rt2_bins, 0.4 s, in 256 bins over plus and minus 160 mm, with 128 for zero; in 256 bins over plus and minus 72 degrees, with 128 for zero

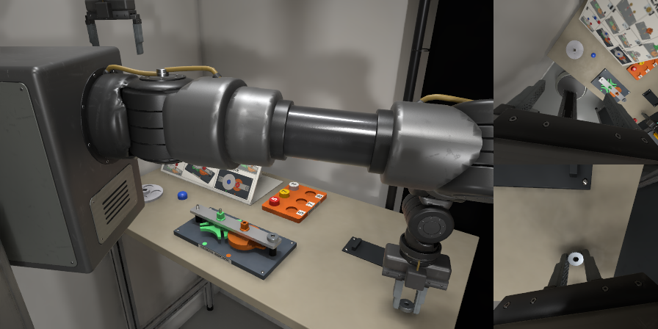R 211 -661 23, 0 0 -100, -22 -98 0, 26. L 539 50 470, 0 0 -100, 0 -100 0, 110. Base. Camera -363 -446 586, 89 16 -42, 17 -99 -2

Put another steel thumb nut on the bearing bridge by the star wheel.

0 147 167 166 128 128 146 255 128 128 128 128 128 128 0 128 128 128
